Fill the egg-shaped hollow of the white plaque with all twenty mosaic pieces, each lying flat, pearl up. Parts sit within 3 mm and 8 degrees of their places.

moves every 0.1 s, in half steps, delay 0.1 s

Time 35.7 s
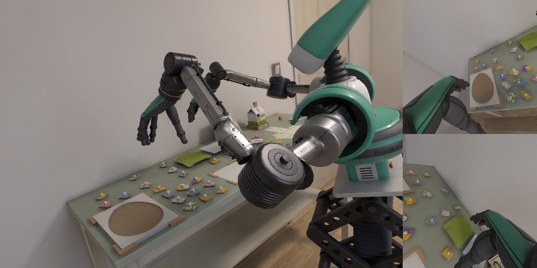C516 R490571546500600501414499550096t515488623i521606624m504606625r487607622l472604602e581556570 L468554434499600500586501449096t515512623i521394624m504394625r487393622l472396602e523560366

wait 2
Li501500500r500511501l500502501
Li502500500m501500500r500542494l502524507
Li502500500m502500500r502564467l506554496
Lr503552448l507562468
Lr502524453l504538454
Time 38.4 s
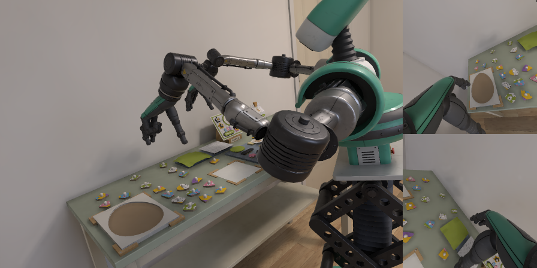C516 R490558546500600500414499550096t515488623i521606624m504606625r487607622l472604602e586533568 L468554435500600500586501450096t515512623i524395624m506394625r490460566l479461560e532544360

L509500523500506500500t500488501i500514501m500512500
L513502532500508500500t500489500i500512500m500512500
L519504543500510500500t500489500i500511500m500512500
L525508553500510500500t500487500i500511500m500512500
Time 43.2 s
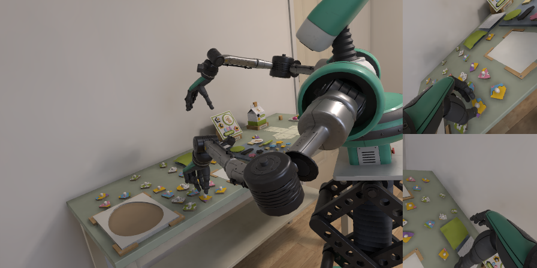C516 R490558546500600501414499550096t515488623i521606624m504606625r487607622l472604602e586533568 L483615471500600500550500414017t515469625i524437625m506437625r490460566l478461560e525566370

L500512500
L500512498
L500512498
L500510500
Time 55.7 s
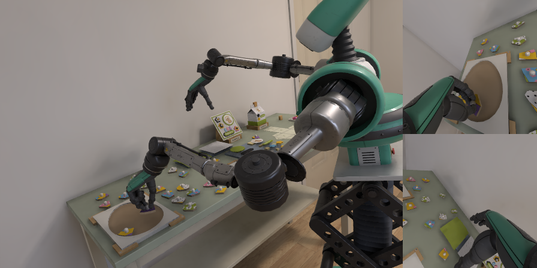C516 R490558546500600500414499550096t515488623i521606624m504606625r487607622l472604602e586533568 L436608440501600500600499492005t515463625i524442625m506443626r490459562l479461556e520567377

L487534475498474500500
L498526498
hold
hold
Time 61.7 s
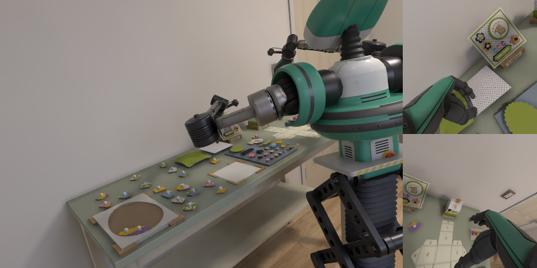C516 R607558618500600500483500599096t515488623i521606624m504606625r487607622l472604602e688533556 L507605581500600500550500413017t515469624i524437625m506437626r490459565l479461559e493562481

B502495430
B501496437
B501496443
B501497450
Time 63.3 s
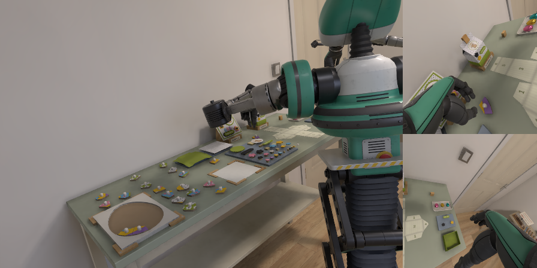C516 R660558615500600501516499599096t515488623i521606624m504606625r487607622l472604602e714533532 L554605612500600500519500402017t515469624i524437625m506437626r490459565l479461559e507562519

L510518502500522500500
L510520500500526500500
L510516500500522500500
L504510501500514500500
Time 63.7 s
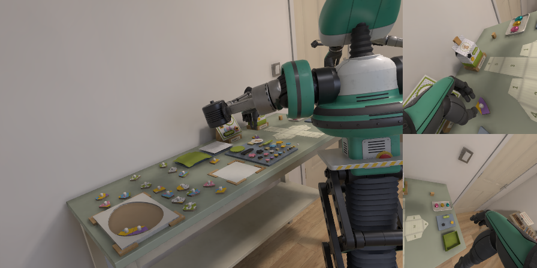C516 R660558615500600501516499599096t515488623i521606624m504606625r487607622l472604602e714533532 L556609612500600500503500400017t515469624i524437625m506437626r490459565l479461559e506562518

L502504500
hold
hold
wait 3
L500518500
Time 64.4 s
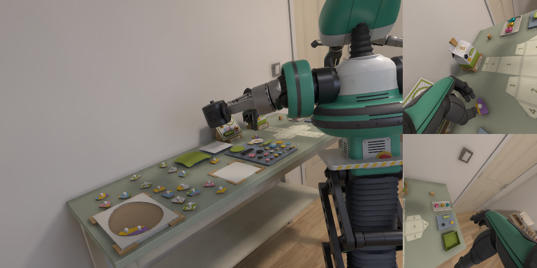C516 R660558615500600501516499599096t515488623i521606624m504606625r487607622l472604602e714533532 L556609612500600500501500400017t515469624i524437625m506437626r490459565l479461559e506562518

L502538500
L502548498498500498500
L502542498
L500530498
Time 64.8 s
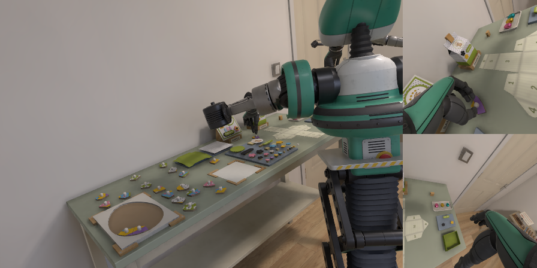C516 R660558615500600501516499599096t515488623i521606624m504606625r487607622l472604602e714533532 L556617612500600500501500400017t515469624i524437625m506437626r490459565l479461559e507565518

L500516500
hold
L500502500t500498500i500502500m500504499
Lt500495500i500504500m500506500
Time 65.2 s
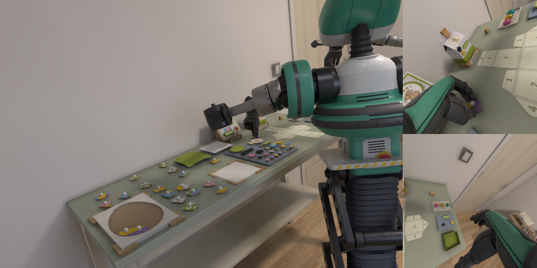C516 R660558615500600501516499599096t515488623i521606624m504606625r487607622l472604602e714533532 L556620613501600500501500400017t515469624i524437625m506437626r490459565l479461559e507565518

hold
Lt500495500i500504500m500505500
Lt500496500i500504500m500500499
Lt500497499i499500500m500502499
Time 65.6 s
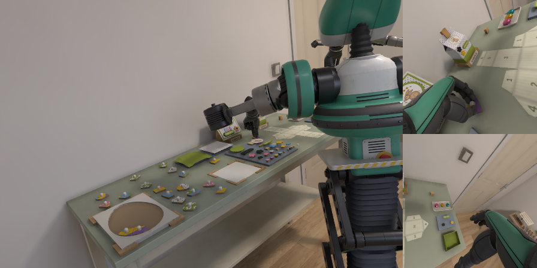C516 R660558615500600501516499599096t515488623i521606624m504606625r487607622l472604602e714533532 L556620613501600500501500400008t515465625i524442625m506443626r490459565l479461559e507565518

L500500498t500496499i499499500r500500498l500500498
L500498500t500496499i499500500m500505499r500500497
L500490500500502500500l500500497
L498470498500508500500r499500497
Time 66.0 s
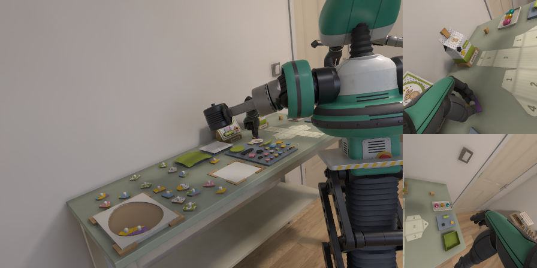C516 R660558615500600501516499599096t515488623i521606624m504606625r487607622l472604602e714533532 L556620612501600499501499400006t515464625i523442625m506443626r491459563l479461557e507565518

L493450486500520500500
L478438450500542500500l500499499
L462438414500560500500
L454454392500566500500
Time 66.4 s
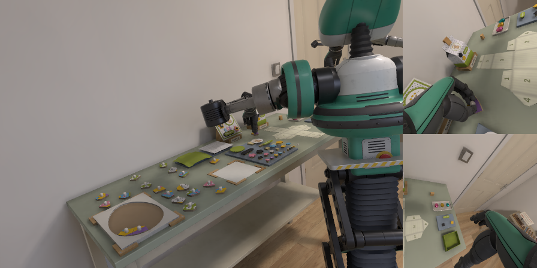C516 R660558615500600500516500599096t515488623i521606624m504606625r487607622l472604602e714533533 L553610606500600500480500402006t515464625i523443625m507443626r490459561l478460555e500551508

L453474389498566498500e484366404
L453488389498564498500e498404409
L450494391498562498500e501448410
L451498389498564498500e503480415
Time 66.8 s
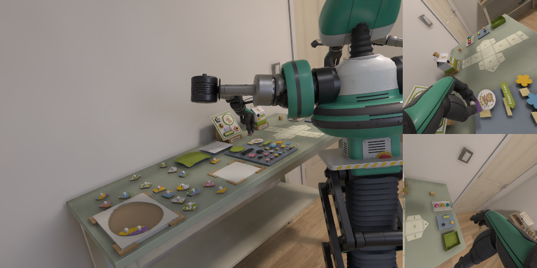C516 R660558615500600500516499599096t515488623i521606624m504606625r487607622l472604602e714533532 L544605584499600500439500421006t515464625i523443625m507443626r490459561l478460555e499530489

L451500387498564498500e505494421
L457498396499558496500
L470498424498544498500
L483500455498528500500
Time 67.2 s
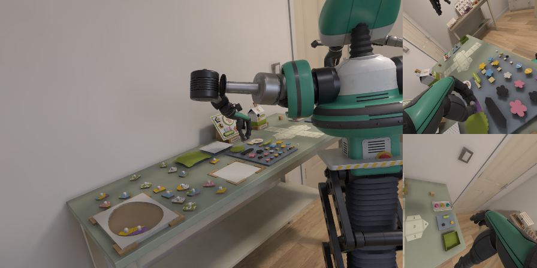C516 R660558615500600501516499599096t515488623i521606624m504606625r487607622l472604602e714533532 L535605563500600501412501452006t515464625i523443625m507443626r490459561l478460555e500528475

L492500480
hold
L500500500498500500500
L500500500
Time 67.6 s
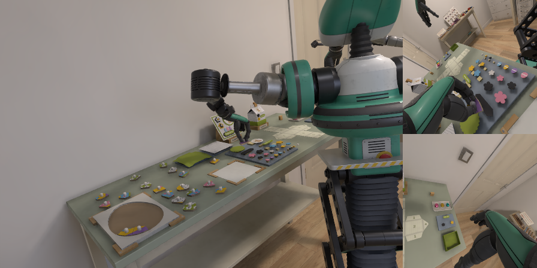C516 R660558615500600500516499599096t515488623i521606624m504606625r487607622l472604602e714533532 L533605559500600500408500460006t515464625i523443625m507443626r490459561l478460555e500528474

B500501502
B499506509
B497514521
B495522535
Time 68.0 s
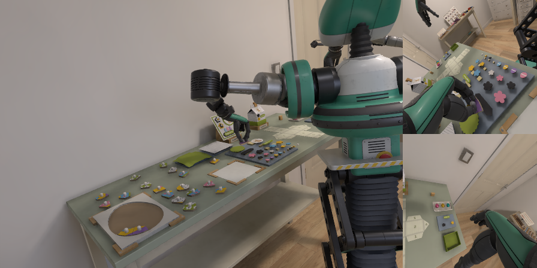C516 R657558615500600501515499599096t515488623i521606624m504606625r487607622l472604602e710533535 L531604557500600500409500458006t515464625i523443625m507443626r490459561l478460555e497528471

B494530547
B492536557
B490542566
B488546573
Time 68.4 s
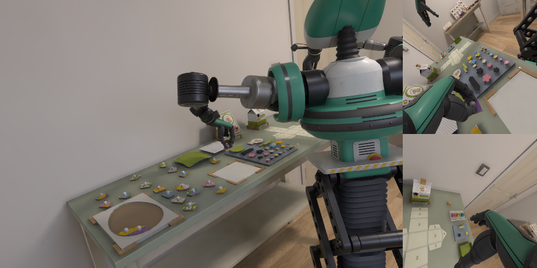C516 R622558618500600500501500600096t515488623i521606624m504606625r487607622l472604602e684533546 L506605543500600500416500446006t515464625i523443625m507443626r490459561l478460555e484528450

B488549578
B487550581
B487550581
B487549579
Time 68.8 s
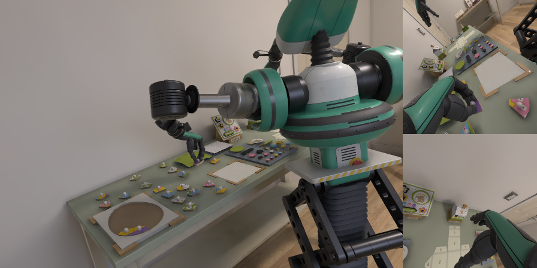C516 R575558613500600500481500598096t515488623i521606624m504606625r487607622l472604602e655533554 L475605516500600500428500431006t515464625i523443625m507443626r490459561l478460555e473528426

B488547575
B490543569
B492537560
B493531549
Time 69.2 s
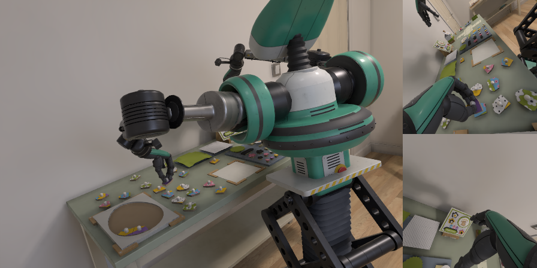C516 R520558594500600501459499591096t515488623i521606624m504606625r487607622l472604602e608533556 L446605477501600500446501416006t515464625i523443625m507443626r490459561l478460555e465528386

B495524538
B497516526
B499507513
hold
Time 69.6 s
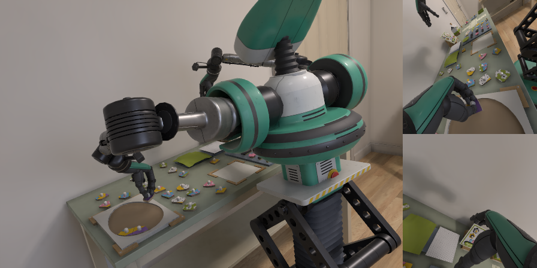C516 R499558582500600501450499587096t515488623i521606624m504606625r487607622l472604602e593533554 L437605458501600500455501411006t515464625i523443625m507443626r490459561l478460555e465528372

hold
hold
hold
hold
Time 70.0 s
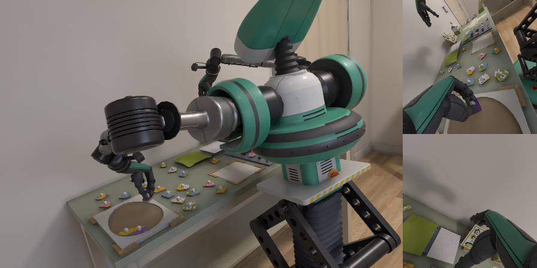C516 R500558583500600500450499587096t515488623i521606624m504606625r487607622l472604602e594533554 L438605459500600500455500411006t515464625i523443625m507443626r490459561l478460555e465528373

L503500484500508500500
L509500469500516500500
L517502442500530502500
L521508423502540502500
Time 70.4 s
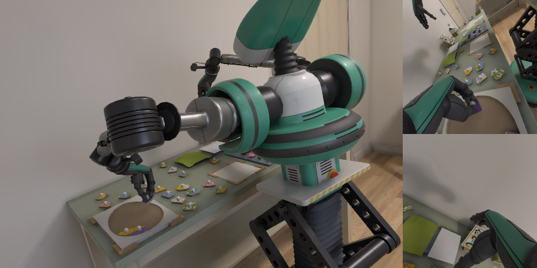C516 R499558583500600501450499586096t515488623i521606624m504606625r487607622l472604602e594533554 L438605456500600500450500413006t515464625i523443625m507443626r490459561l478460555e466528372

L520526427502542502500
L514540446500536502500
L508540471498522502500
L502530490
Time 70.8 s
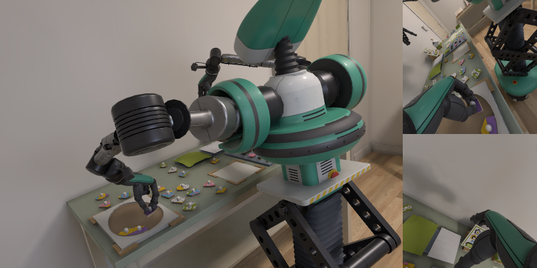C516 R499558583500600501450499587096t515488623i521606624m504606625r487607622l472604602e594533554 L442611442498600501428499431006t515464625i523443625m507443626r490459561l478460555e470528369

L500516500
hold
L502498500500500500500
hold
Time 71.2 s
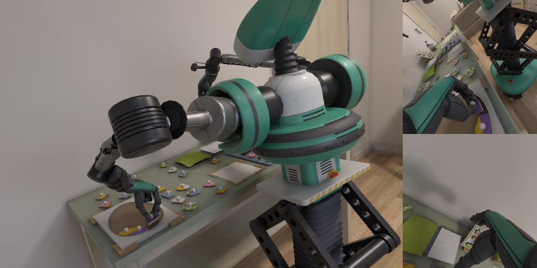C516 R499558583500600501450499587096t515488623i521606624m504606625r487607622l472604602e594533554 L442614441498600500427499432006t515464625i523443625m507443626r490459561l478460555e469528370

L500498500
hold
hold
L498504498502502500500
L499508496
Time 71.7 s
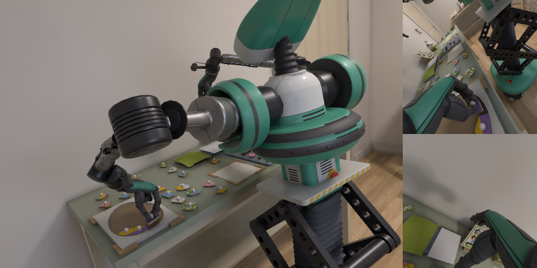C516 R499558583500600501450499587096t515488623i521606624m504606625r487607622l472604602e594533554 L442614441498600501426499433006t515464625i523443625m507443626r490459561l478460555e469529370

L499516496
L500520498
L501516496
L502508492t499495498m500502499
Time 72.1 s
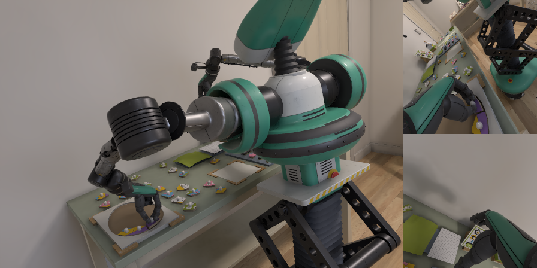C516 R499558583500600501450499587096t515488623i521606624m504606625r487607622l472604602e594533554 L442617441498600501426499433006t515464625i523443625m507443626r490459561l478460555e468529370

hold
Lt500496499
Lt500499500m500501500
L500500500t500501501i500499500m499500500
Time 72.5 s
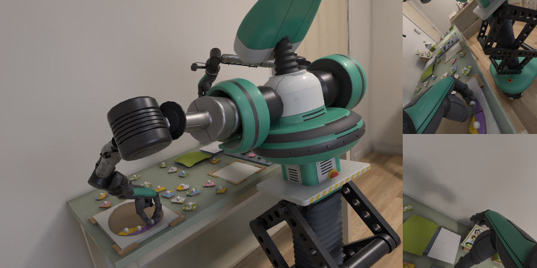C516 R499558583500600501450499587096t515488623i521606624m504606625r487607622l472604602e594533554 L442618440498600501426499433006t515464625i523443625m507443626r490459561l478460555e469529370

Lt500502500i500498500m500499500
Lt500502500i500497500m500498500
Lt500503500i500497500m500497500
Lt500504500i500496500m500495500r500500501l500500501
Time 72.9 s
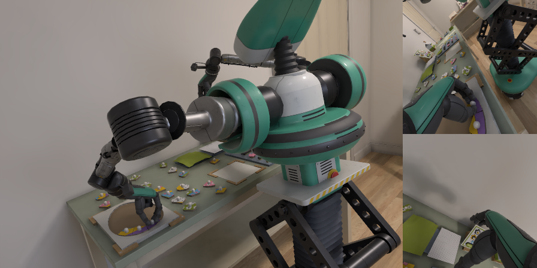C516 R499558583500600501450499587096t515488623i521606624m504606625r487607622l472604602e594533554 L442618440498600501426499433011t515467625i523440625m506441626r490459561l478460555e468529370

Li500498500r500500502l500500502
hold
Lr500500502l500500502
L500496500i501499500m500500499r500500502
L500480500502498500500r500500502
